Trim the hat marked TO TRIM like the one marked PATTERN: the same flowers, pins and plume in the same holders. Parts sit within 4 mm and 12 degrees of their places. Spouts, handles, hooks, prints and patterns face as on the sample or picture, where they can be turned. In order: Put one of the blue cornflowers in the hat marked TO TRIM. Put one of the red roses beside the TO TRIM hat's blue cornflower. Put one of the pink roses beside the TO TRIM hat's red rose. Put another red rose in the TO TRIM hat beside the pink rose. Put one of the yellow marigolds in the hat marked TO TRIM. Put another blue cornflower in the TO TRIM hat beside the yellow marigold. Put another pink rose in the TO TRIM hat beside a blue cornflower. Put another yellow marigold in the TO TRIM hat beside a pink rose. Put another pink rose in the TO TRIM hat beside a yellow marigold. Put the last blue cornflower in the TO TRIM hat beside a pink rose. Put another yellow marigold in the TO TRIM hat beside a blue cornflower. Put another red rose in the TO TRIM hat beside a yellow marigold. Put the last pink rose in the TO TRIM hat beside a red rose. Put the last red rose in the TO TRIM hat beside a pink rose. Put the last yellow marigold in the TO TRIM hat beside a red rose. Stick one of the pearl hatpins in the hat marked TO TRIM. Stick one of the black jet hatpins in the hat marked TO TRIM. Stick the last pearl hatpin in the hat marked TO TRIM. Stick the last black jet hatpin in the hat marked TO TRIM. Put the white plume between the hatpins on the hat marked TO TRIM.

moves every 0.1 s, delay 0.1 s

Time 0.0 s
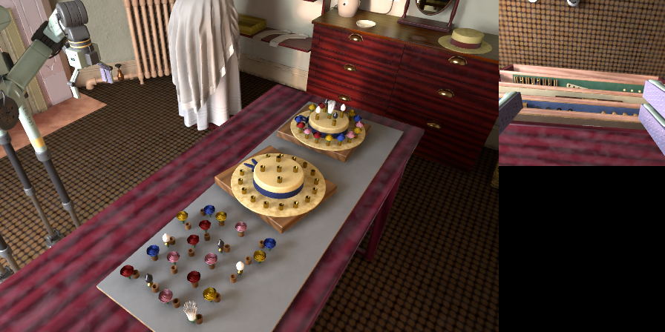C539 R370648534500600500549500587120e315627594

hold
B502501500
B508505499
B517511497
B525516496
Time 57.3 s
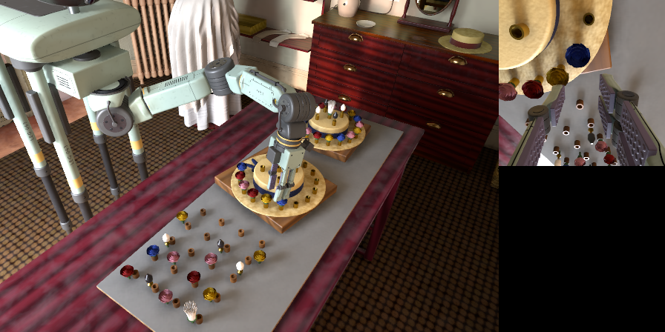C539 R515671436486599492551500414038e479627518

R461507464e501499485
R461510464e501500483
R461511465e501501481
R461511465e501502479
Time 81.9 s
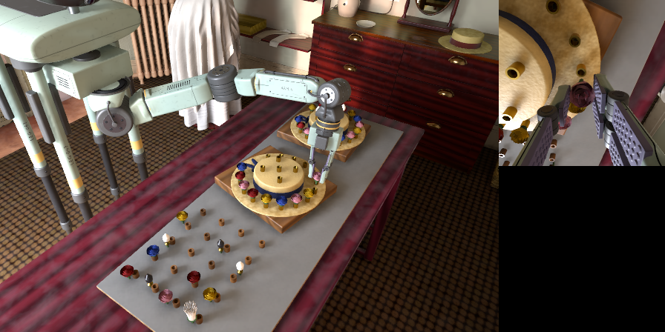C539 R551678462493599485591500457025e481635520

R500510500
R500508499
R500507500
R500507500
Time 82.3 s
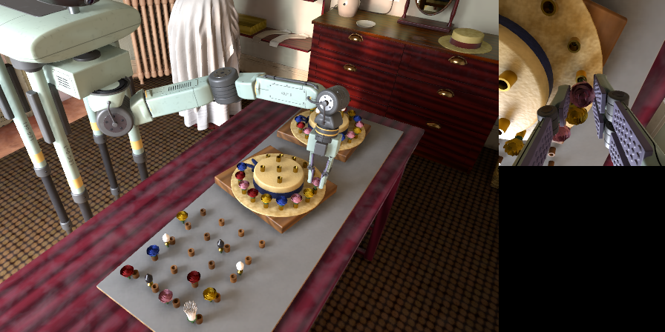C539 R551682462493599485591500458025e481637521

R500506500
R500505500
R500504500
hold
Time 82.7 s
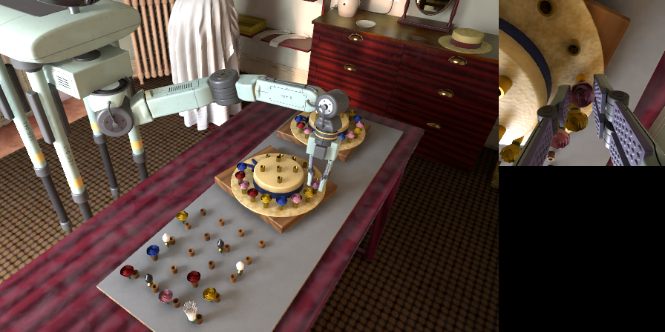C539 R551685462493599485591500458025e481638522

R500501500
hold
hold
R500501500500500500513
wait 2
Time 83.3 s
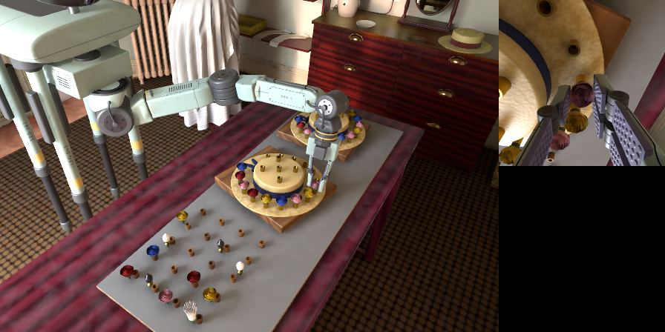C539 R551685462493599484591500458026e481638522

hold
R500500500
hold
R500497500e500495499
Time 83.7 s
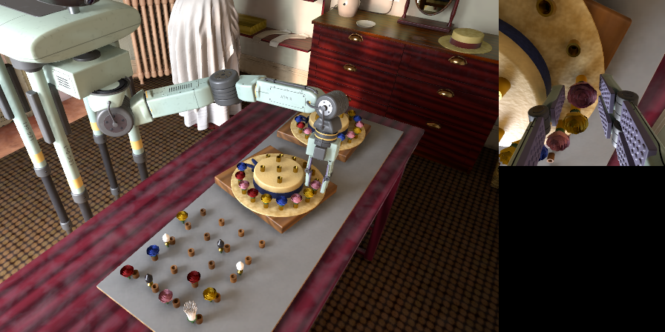C539 R551685462493599484591500458038e481639522

R500491500e500493497
R497482499e499490497
R493473496e497486498
R482472491e497485504
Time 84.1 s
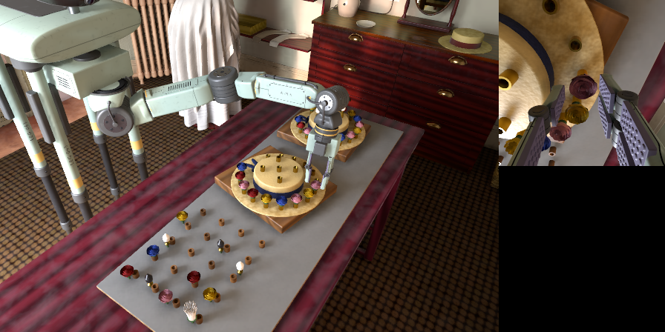C539 R550680461493599484591500458038e481636522

R466482484e495488515
R456493480e494491521
R452499478e495494518
R452502477500499501500e495496514
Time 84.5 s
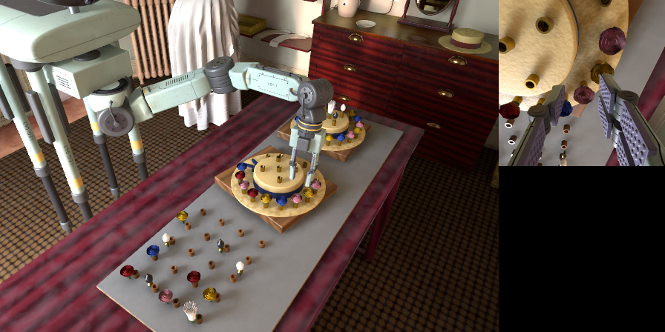C539 R532673453494599485591499458038e478630529

R452504477e496496510
R452504477e497495506
R452504477e498496503
R451505477e499497500
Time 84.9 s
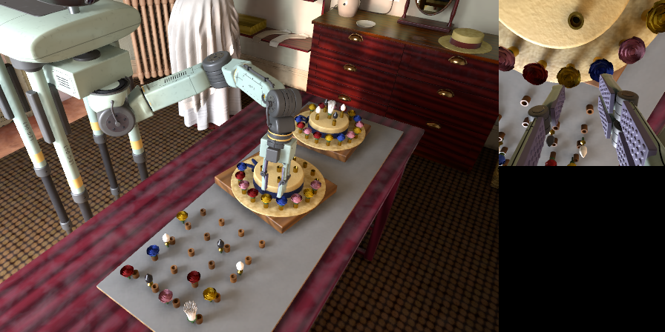C539 R514675444494599485591499459038e476628532

R453504478e499495497
R453504477e500495494
R452504477e501495490
R451504476e501494487
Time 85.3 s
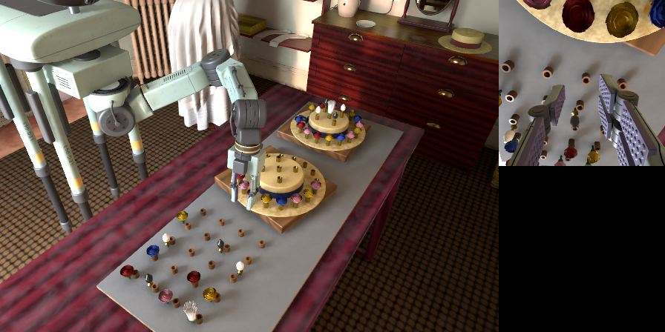C539 R491677432494599485591499458038e476625529

R452504478e504502485
R452504477e508511480
R453504477500499501500e506506477
R452504477e502496475
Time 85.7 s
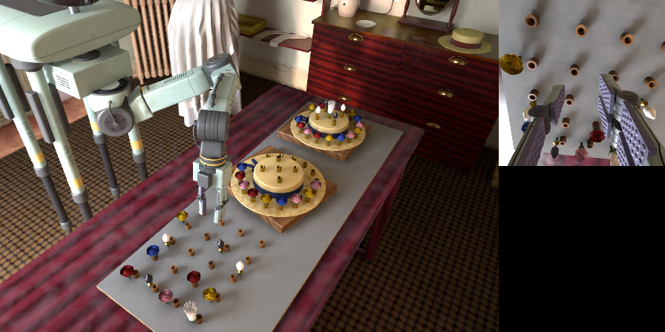C539 R470678422493599485591500459038e478626521

R452504478e500492473
R453505478e503502469
R455506478e505511466
R459506480
